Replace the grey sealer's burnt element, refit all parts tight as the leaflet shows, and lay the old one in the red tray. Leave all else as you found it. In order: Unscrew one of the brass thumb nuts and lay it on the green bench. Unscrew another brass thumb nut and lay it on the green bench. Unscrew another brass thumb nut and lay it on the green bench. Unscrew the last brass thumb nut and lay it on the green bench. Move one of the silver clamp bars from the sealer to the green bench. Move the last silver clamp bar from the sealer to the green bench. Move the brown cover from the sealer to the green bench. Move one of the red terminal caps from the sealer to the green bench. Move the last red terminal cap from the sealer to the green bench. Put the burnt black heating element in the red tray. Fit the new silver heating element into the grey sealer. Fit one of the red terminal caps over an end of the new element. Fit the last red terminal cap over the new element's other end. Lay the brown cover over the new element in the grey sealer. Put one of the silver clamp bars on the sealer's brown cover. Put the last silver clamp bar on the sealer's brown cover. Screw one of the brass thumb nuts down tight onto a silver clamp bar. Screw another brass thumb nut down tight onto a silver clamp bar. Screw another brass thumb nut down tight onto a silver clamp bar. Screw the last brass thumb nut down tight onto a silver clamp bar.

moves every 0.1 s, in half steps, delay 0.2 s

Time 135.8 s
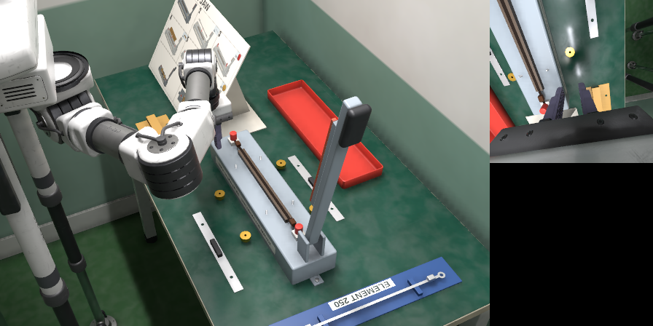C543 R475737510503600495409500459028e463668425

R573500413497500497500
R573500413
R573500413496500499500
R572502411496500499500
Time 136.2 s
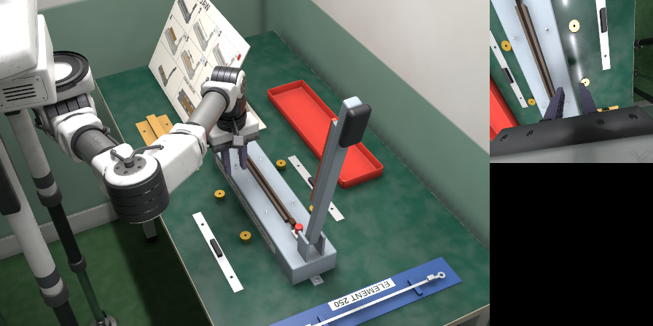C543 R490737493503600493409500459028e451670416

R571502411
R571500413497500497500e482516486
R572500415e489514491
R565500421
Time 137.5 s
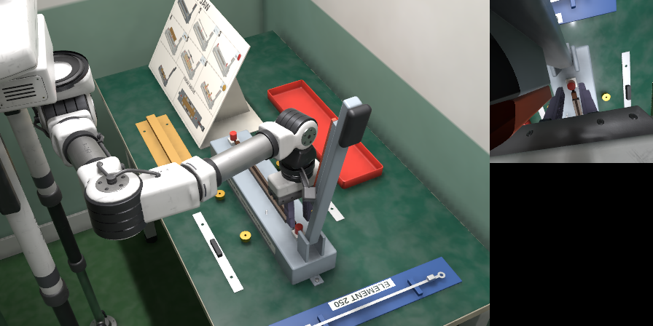C543 R521737455505599489409500458028e444673411

hold
R500512500
R500524500
R500530500
R500528500
R500518500
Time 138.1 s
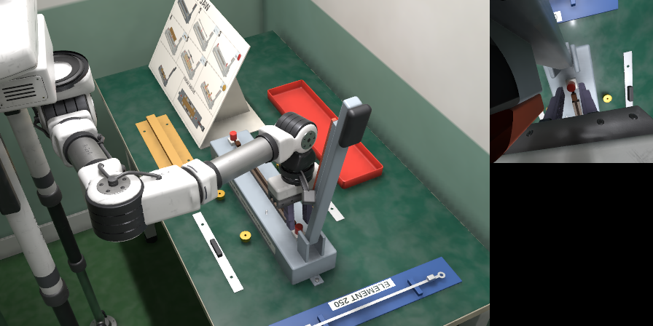C543 R521740455505599489409500459028e444674411

hold
hold
R500500500500500500481
hold
hold
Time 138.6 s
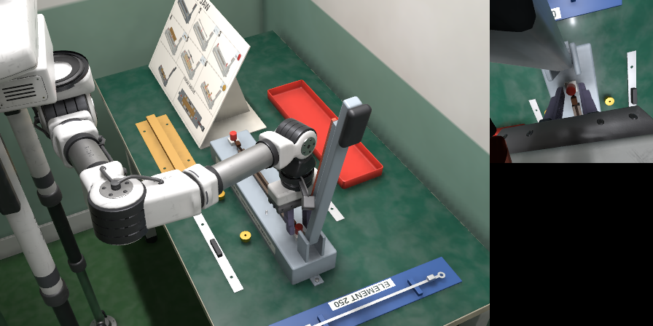C543 R521743455505599489409500459028e445676411

hold
hold
hold
R500492500
R500484500
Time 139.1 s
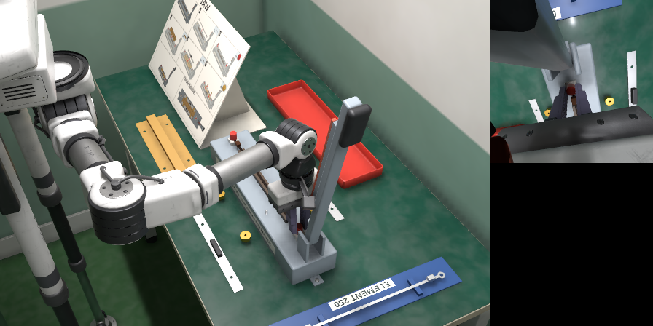C543 R521744455505599489409500459016e445676411

R500478500
R500480500
R500476500
R493474498
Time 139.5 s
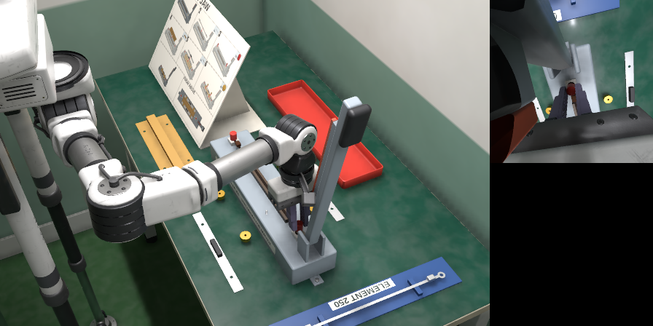C543 R521741455505599489409500459016e445675411

R467478495
R438486493
R410492490
R393500489
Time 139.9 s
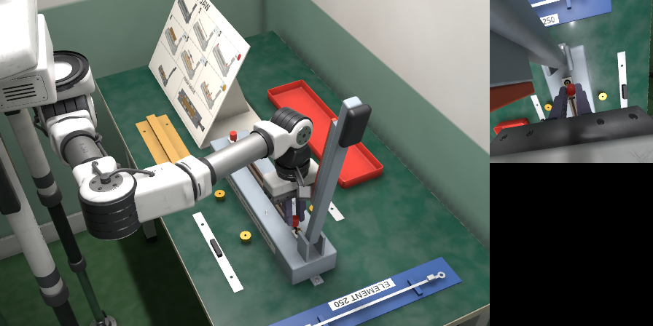C543 R517736454505599489409500459016e442672410

R392522487
R404546490e416522476
R438578493e449546481
R470598498e485552490
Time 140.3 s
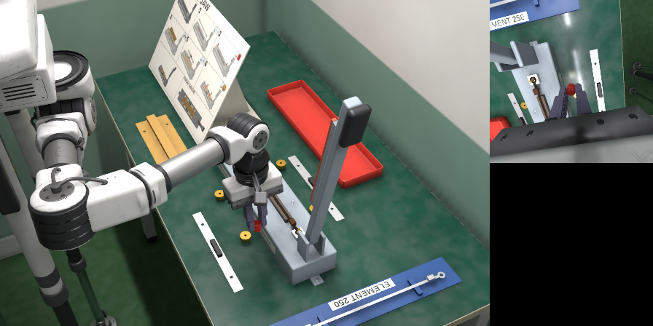C543 R496738452505599489409500459016e425671404

R492596500e507548496
R498576501
R500548500
R500530500
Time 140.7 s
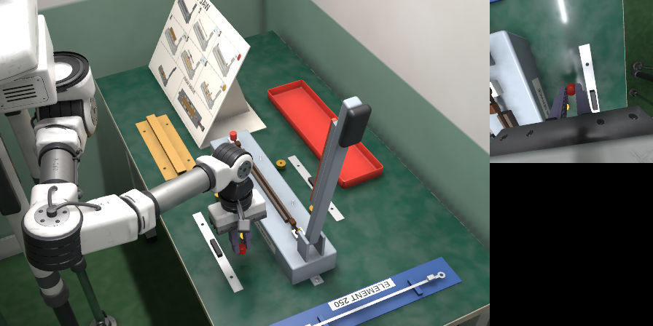C543 R490756451504599489409499459016e419680402

hold
hold
R500500500
hold
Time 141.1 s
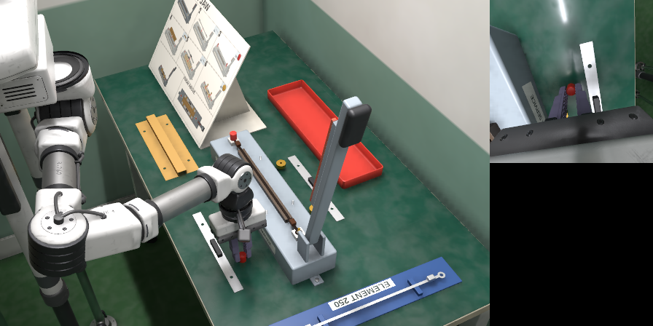C543 R490761451505599489409500459016e420684402

hold
R500502500
hold
R500504500
hold
hold
R500502500500500500511
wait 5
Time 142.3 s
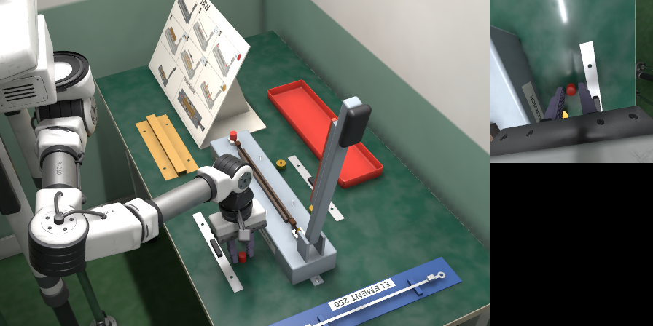C543 R490762451505599489409500459027e420684402

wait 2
R500488500
R500474500
R500450500
R501430502502500499500
R501412510504500501500
R499406525505500503500
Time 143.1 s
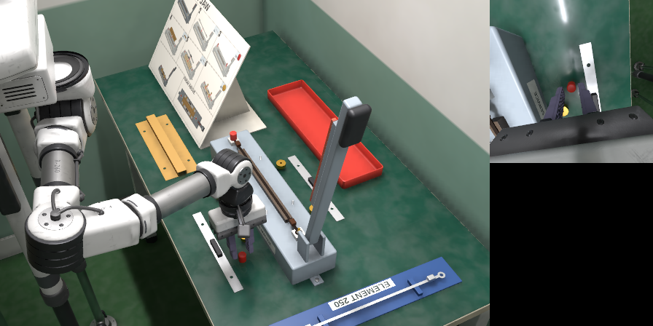C543 R490757451505599489409500459027e420681402

R497426557505500503500
R496456588e553484512
R495484607503500503500
R494496612505500503500
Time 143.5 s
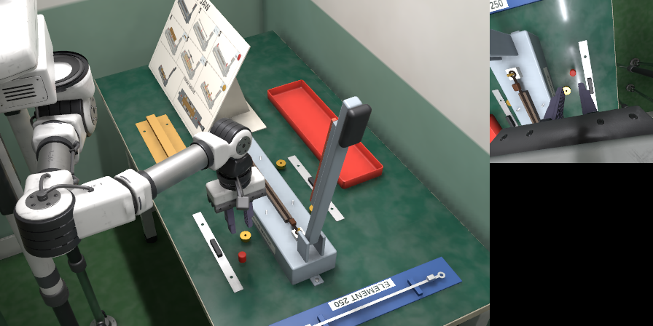C543 R490739457504600492409500459027e420672403

R494500612
R492500612504500501500
R492500612505500503500
R492500610
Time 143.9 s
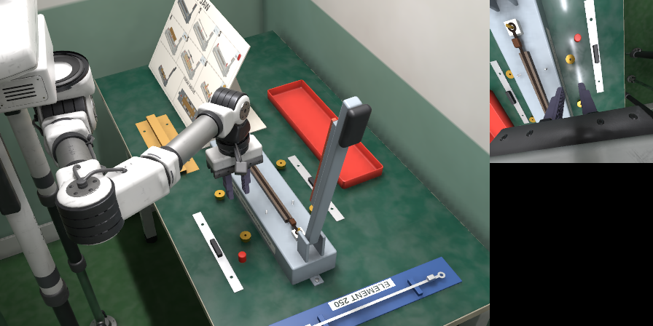C543 R489737479503600494409500459027e437671408

R494500610504500501500
R494500612504500501500
R494500612505500503500
R493500608
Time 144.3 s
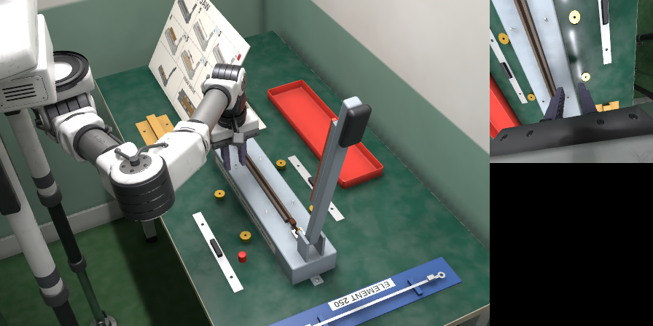C543 R487737501502600496409500459027e456670419

R494502597502500501500
R495500585504500501500
R497500561
R498500538
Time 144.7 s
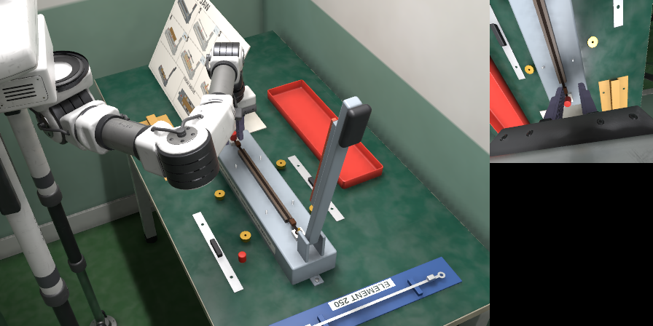C543 R486737523500600498409500459027e473669436

R499500517
hold
hold
hold
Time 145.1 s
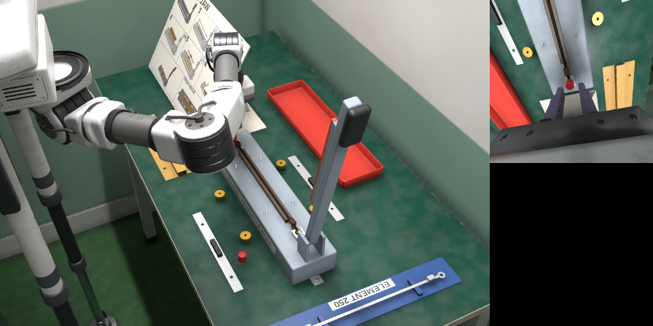C543 R486737532500600500409500459027e479669443

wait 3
R502512501
R504524501
R504532501
R502528501
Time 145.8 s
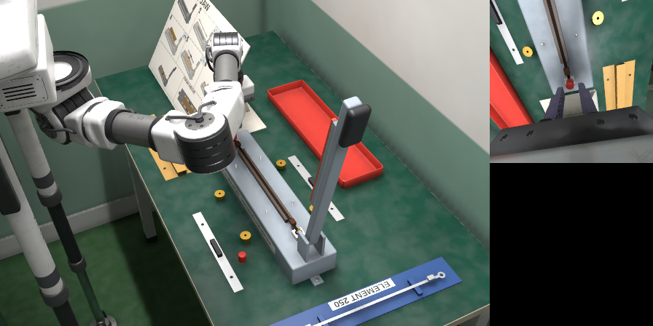C543 R486738532500600500409500459027e479670443

R501518502
hold
hold
R500500500500500500482
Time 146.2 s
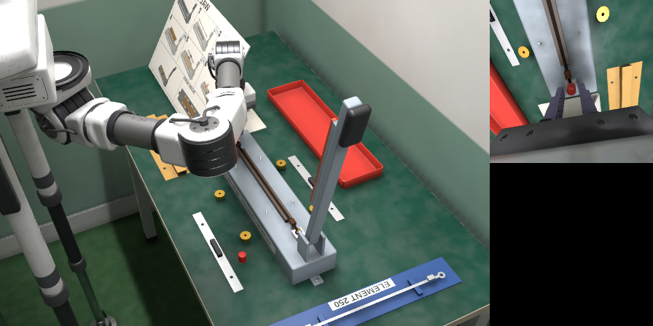C543 R486743532500600500409500459027e480672444

hold
hold
hold
hold
hold
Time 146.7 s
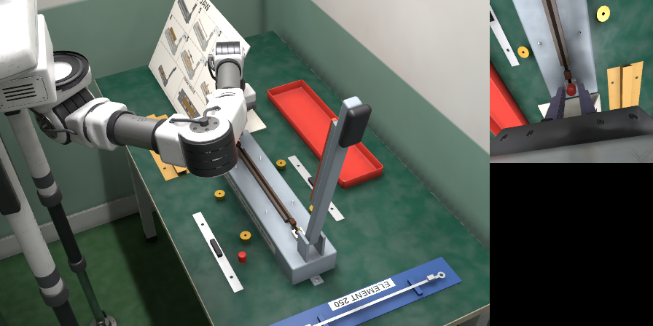C543 R487744532500600500409500459018e480672444

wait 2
R500492500
R500484500
R500478500
R500480500
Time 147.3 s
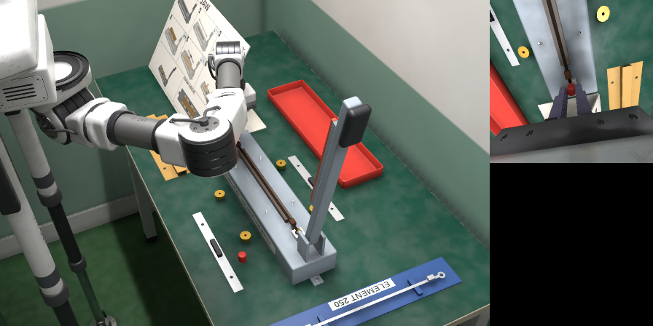C543 R487743532500600500409500459016e480672444

R500478500
R500472500
R502456499
R508440500
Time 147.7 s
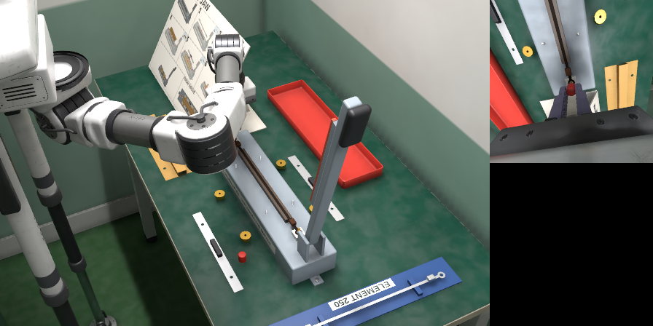C543 R487738532500600500409500459016e479670443

R532428503
R557430505
R587456507
R600490509
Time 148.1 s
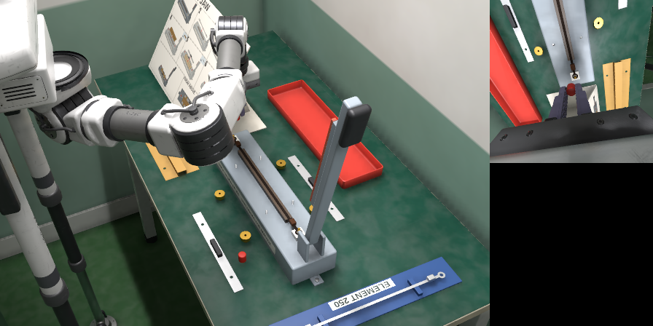C543 R491726533500600500409500459016e478665443

R594534509
R574568506
R544598502
R517612501
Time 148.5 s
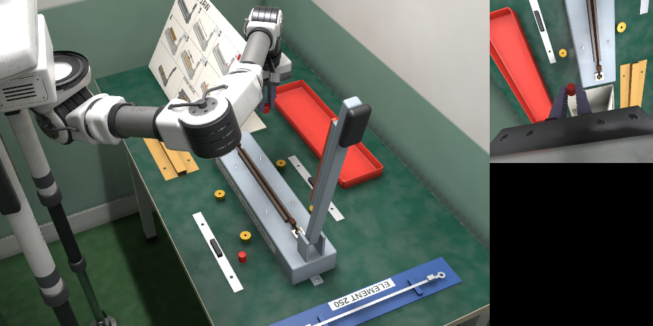C543 R509726534499600500409499459016e481666449

R502616499
R498608501
R498590501e507554504
R498570501
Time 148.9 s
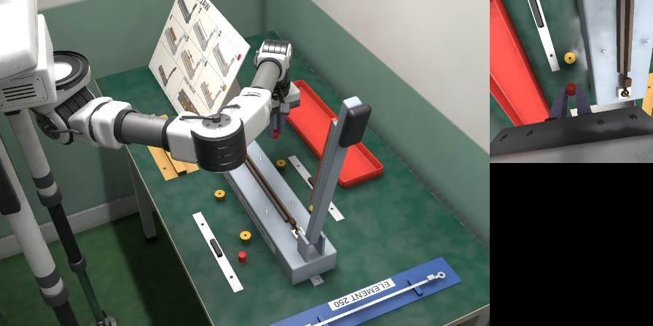C543 R513748534500600500409500459016e484676450

R499546498
R500528500
R500512500
hold
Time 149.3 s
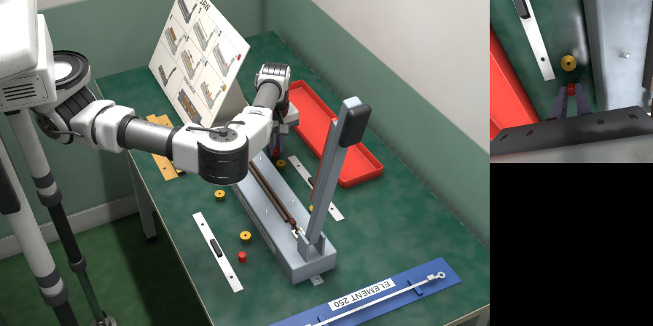C543 R513761534500600500409500459016e485685451

hold
R500502500500500500511
hold
hold
hold
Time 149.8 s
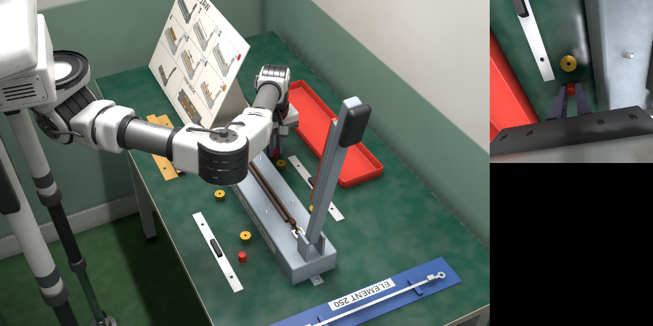C543 R513761534500600500409500459016e485685451

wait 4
R500490500
R500476500500496500500
R500456500500478500500
R499438498500456500494
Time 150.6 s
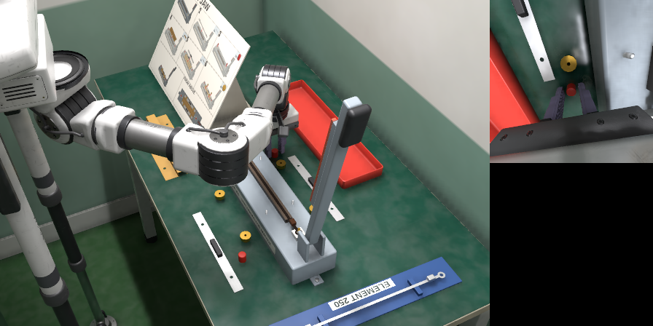C543 R513761534500600500409500459027e485685451

R496422499500430500500
R491414496500412500500
R473426491500402500500
R451444483500400500500
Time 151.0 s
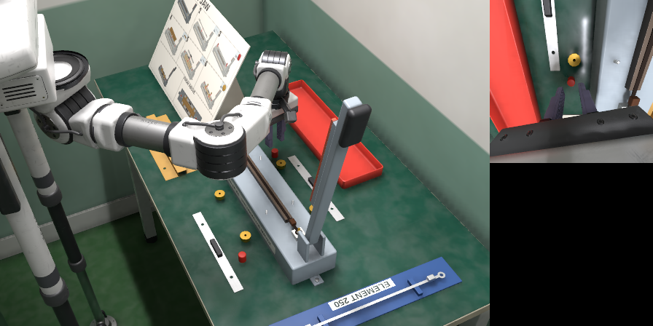C543 R512749534500600500424500435023e484679450

R428470475500398500500
R415488470500402500500
R417500470500414500500
R433502475500430500500
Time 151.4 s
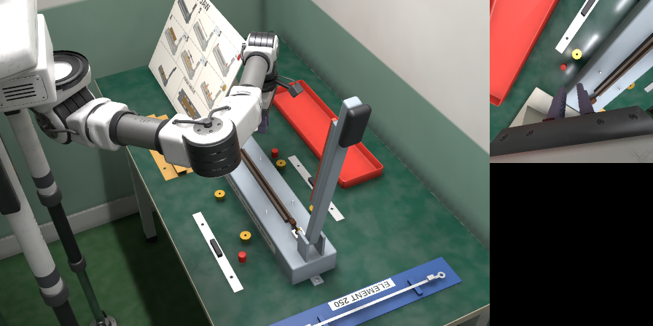C543 R503737531500600500484500401021e480674444

R456508483498448501500e488514480
R477512492498466501500
R493510498501484502500
hold
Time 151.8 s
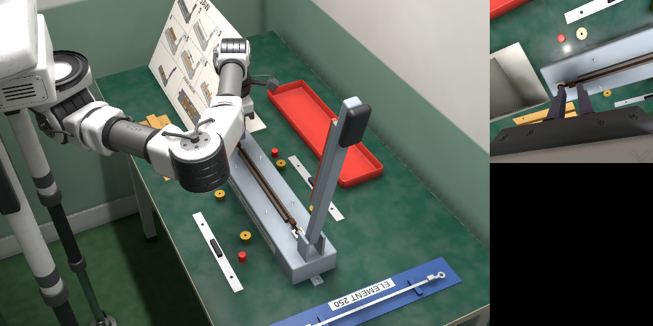C543 R490738526501600500535500406021e476676437

hold
hold
hold
hold
hold
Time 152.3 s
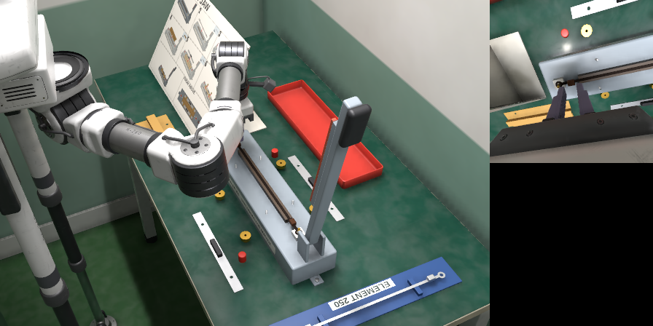C543 R489739526500600500541501409021e476677437

R501512502
R502524501
R502530501
R502526499
R500516500
hold
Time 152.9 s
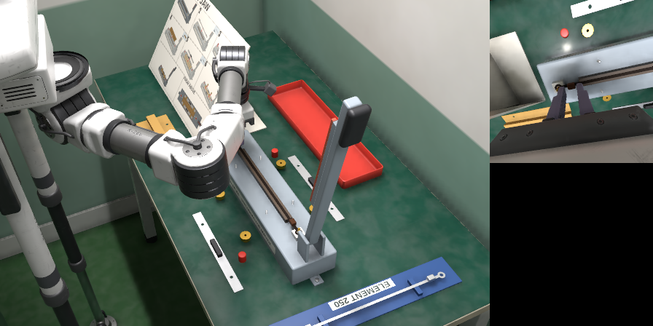C543 R489743526500600500541501409021e476679437

hold
R500500500500498500487
hold
hold
hold
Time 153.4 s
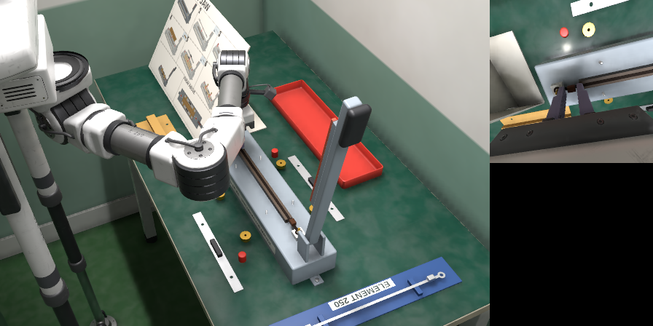C543 R489745526500600500541501409021e476680437

hold
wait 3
R500494500498502499500
R500486500495502497500
R501476502
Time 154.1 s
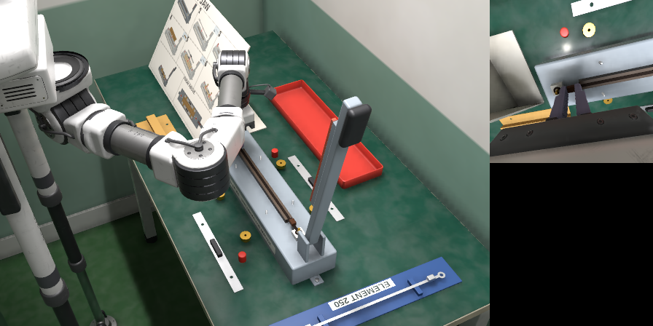C543 R489745526500600500542500409014e476680437

R501468502
R500464500
R500468500
R500468500
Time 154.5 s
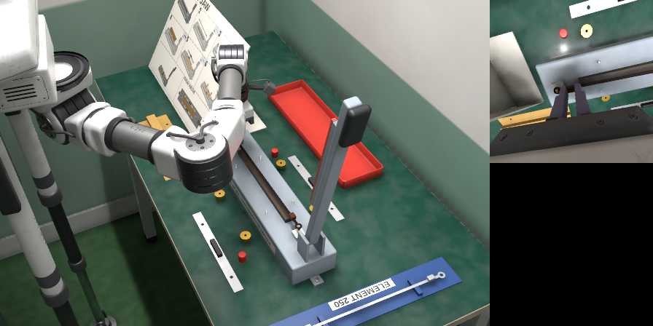C543 R489742526501600497541497409014e477677439

hold
R500502500
R500512500
hold
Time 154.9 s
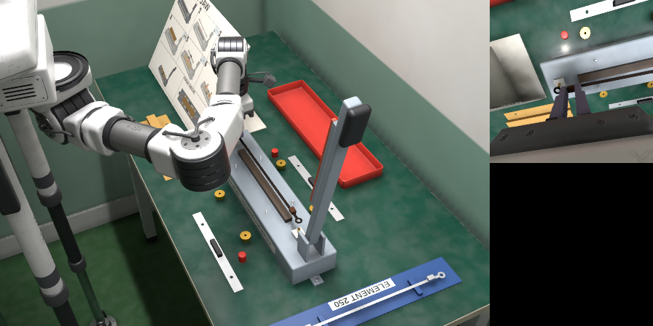C543 R489737526501600498541498409014e476675438

R500502500
R500498500
R505492503
R515486508
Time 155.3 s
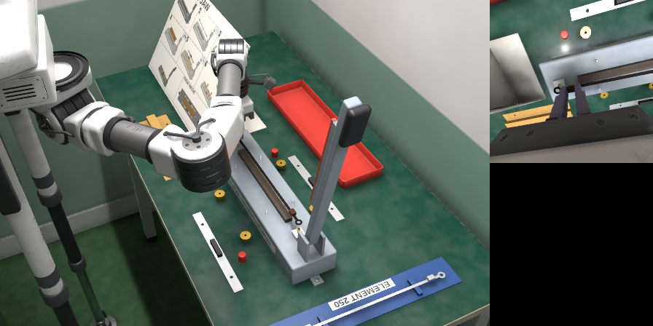C543 R489738526501600498541498409014e477676438

R539488522
R564494536
R586500546
R596500552502500499500
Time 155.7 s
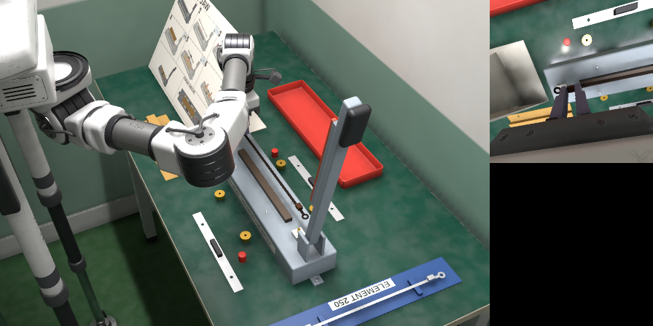C543 R494736529501600498541498409014e478675440

R601502555
R603502556
R602502559502502499500
R598500562
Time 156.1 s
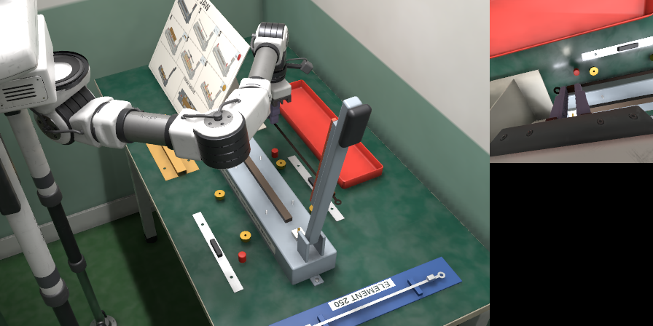C543 R514736539500600499541499409014e485676453

R587500571
R572500586502500499500
R543502600
R515502610
